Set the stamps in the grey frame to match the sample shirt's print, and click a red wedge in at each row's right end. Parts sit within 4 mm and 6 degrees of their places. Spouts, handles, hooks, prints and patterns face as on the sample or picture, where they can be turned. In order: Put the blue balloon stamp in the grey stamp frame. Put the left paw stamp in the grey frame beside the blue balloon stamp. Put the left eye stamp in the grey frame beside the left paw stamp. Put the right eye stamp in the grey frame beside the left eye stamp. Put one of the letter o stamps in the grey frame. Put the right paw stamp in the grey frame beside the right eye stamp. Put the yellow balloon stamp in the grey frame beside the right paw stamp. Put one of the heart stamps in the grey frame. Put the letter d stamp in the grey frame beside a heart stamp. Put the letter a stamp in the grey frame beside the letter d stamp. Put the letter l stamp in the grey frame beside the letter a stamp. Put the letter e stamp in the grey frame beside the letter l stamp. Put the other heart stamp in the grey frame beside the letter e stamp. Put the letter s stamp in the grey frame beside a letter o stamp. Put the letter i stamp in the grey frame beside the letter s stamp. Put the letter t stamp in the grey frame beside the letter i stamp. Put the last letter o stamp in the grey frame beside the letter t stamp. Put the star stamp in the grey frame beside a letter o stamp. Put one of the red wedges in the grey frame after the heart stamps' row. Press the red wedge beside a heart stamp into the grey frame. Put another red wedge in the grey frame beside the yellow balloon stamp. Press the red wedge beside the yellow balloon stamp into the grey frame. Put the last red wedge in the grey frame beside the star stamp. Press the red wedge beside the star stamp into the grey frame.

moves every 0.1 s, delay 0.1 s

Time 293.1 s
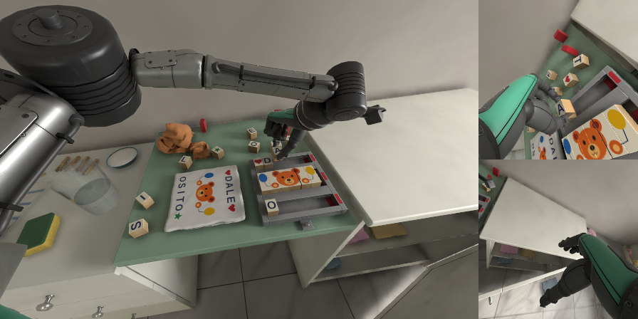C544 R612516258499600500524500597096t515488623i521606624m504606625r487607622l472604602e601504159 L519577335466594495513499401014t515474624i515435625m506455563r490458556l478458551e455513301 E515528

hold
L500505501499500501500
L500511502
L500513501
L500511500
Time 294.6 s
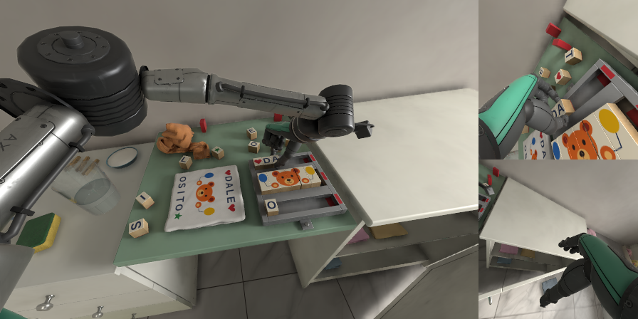C544 R612516258499600500524500597096t515488623i521606624m504606625r487607622l472604602e601504159 L518585335465594494513499401014t515474624i515435625m506455563r490458556l478458551e455517302 E515528

hold
hold
L501499499t501493498i501507498
Lt501500500i500501500
L501499500t500501500i500499500
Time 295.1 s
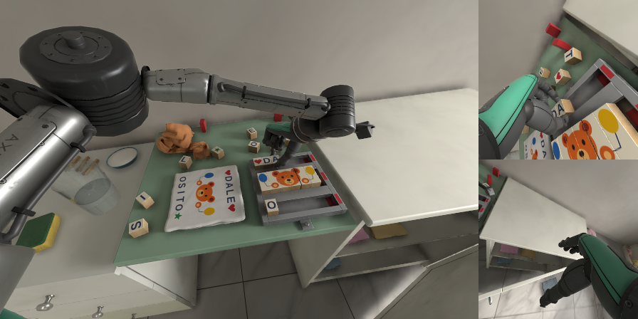C544 R612516258499600500524500597096t515488623i521606624m504606625r487607622l472604602e601504159 L518585335464593494513499401015t515475624i515435625m506455563r490458556l478458551e456517302 E515528

Lt500501500i500498500
Lt499502500i500498500
L500498500t500503500i500497500
L499492500t500505500i500495500m500501504r500500503l501502502
L497485500500501499500t500503500i500495500m500500506r500501504l500501502
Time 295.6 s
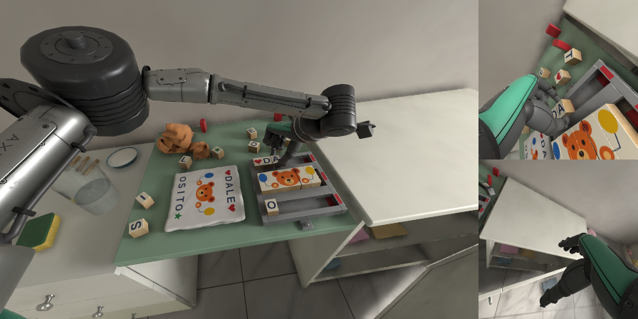C544 R612516258499600500524500597096t515488623i521606624m504606625r487607622l472604602e601504159 L518584335464593494513499401021t515479624i515430625m506455564r490458557l478458551e456516302 E515528

L488481500500503498500m500500506r500503505l500501504
L475481501500504496500m500500506r500501506l500501503e464484499
L457487504501507493500m500501505l501502505
L442494505501510491500m500500502r500499503
L432500506500512490500m500500502r500500502
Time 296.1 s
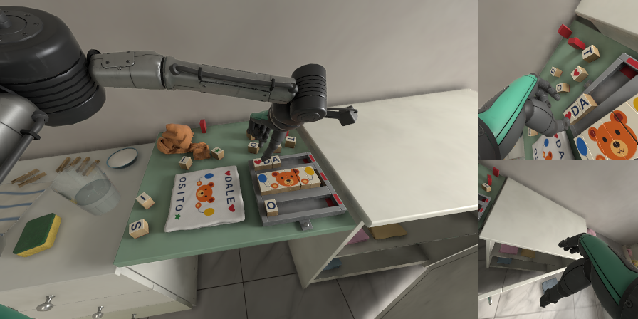C544 R613516258499600500524500597096t515488623i521606624m504606625r487607622l472604602e600504159 L503577337472596498503499400024t515480624i515427625m506456572r490459564l479461557e433512301 E515528

L429499506499513489500m500500502r500500502l500500502e405509471
L427499506499513489500m500500502e407515458
L428499506499512489500m500500501e414523447
L429500506498512490500e426529441
L433500507498511490500e442529440
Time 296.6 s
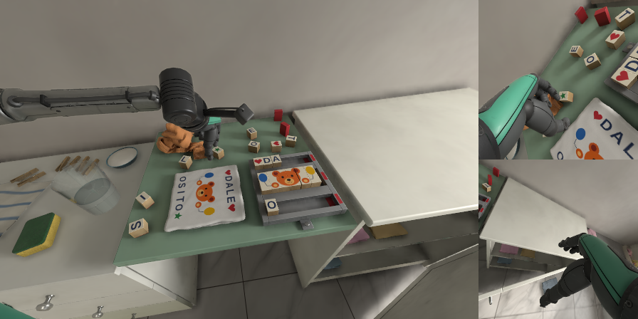C544 R612516258499600500524500597096t515488623i521606624m504606625r487607622l472604602e601504159 L472577339490599501483499401024t515480624i515426625m507456574r490459566l478461559e397518286 E515528

L447506505498509492500
L463510504499506494500
L481512502499503498500
L492510501499501499500
L498506500
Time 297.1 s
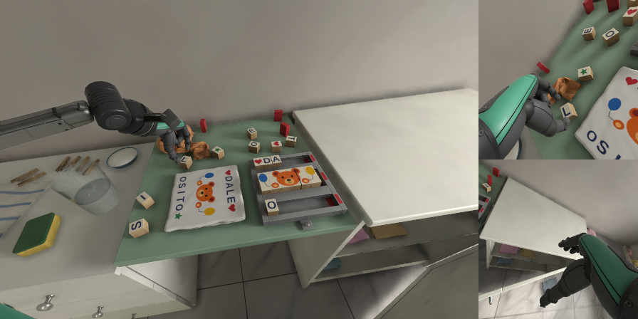C544 R612516258499600500524500597096t515488623i521606624m504606625r487607622l472604602e601504159 L453581341500600499471499404024t515480624i515426625m507456574r490459566l478461559e379529265 E515528

hold
L500500500
hold
hold
L500506500t500495500i500505500
L500512500501500501500
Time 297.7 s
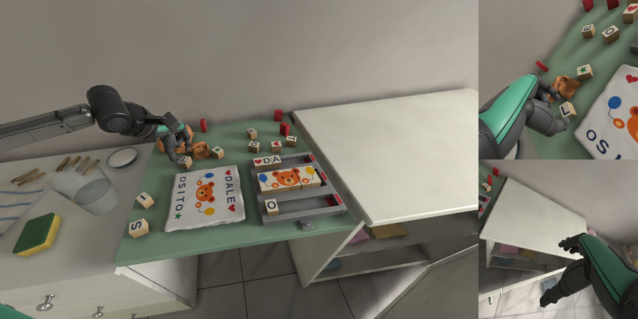C544 R612516258499600500524500597096t515488623i521606624m504606625r487607622l472604602e601504159 L453582341501600499471499404024t515480624i515427625m507456574r490459566l478461559e379529264 E515528

L500514500t500495500i500505500
L501510500t500496500i500505500
L500505500t500496500i500505500
Lt499499500i500505500
Lt500496499i501505499r500500499
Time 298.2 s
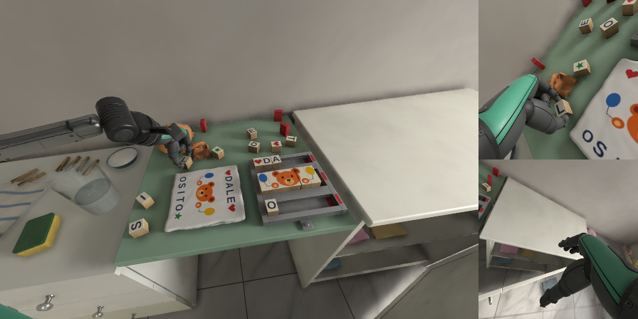C544 R612516258499600500524500597096t515488623i521606624m504606625r487607622l472604602e601504159 L453587341500600500471500404015t515475625i515433626m507456574r490459566l478461559e379530265 E515528

L500499499t501490497i502510497m500500497r500500497l501500498
L504494499500499500500t501485496i502513496
L510485499500498500500m500500497r500500497l501499497
L526472498500496500500t501485496i501514496m500500497r500500497
L541464497500493500500m500500497l501500498e520477531
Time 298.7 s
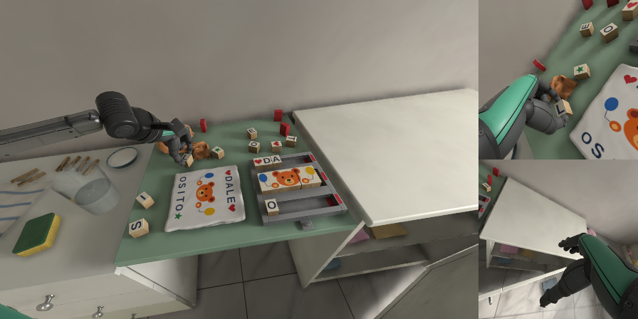C544 R612515258499600500524500597096t515488623i521606624m504606625r487607622l472604602e601504159 L457581341500600499474499403014t515474624i515434625m507456571r490459562l479460556e381528268 E515528

L557470495500491500500m500500497r500500497l500500498e534471542
L565482495500489500500e546471549
L570494494499489500500m500500497r500500497l500500498e556475549
L570498495500488500500e563478546
L570500494500488500500m500500497r500499497l500499498e569483538
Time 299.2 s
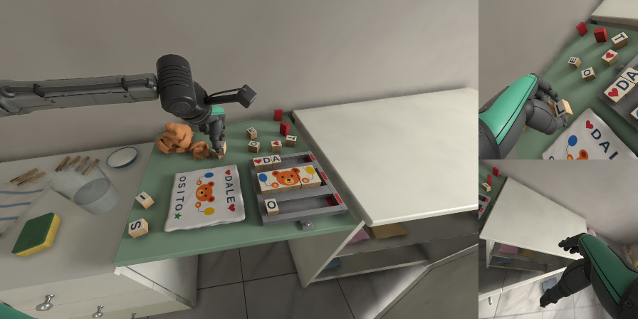C544 R612515258499600500524500597096t515488623i521606624m504606625r487607622l472604602e601504159 L485573339499600499490499401014t515474624i515434625m507456567r490460559l479460554e397516286 E515528

L570499494500488499500e572489532
L568500494500489499500i502514496m500500497l500499498e573493524
L563501494500490500500e569496516
L550502495501492500500m500499498r499499499l500499499e557499509
L535506496501494500500e539502504
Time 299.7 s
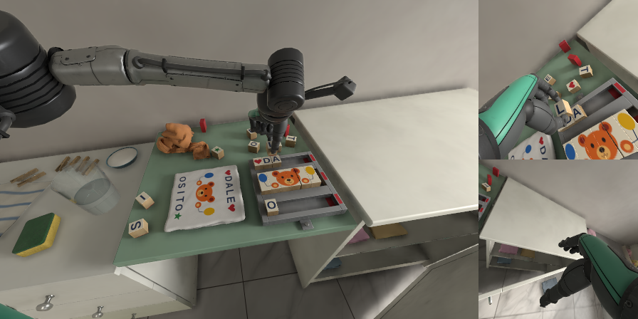C544 R612515258499600500524500597096t515488623i521606624m504606625r487607622l472604602e600504159 L518573336499600499509499400014t515474624i515434625m507456563r490459557l478459551e432511301 E515528

L517509498
L506506500500499499500
L500507499
hold
hold
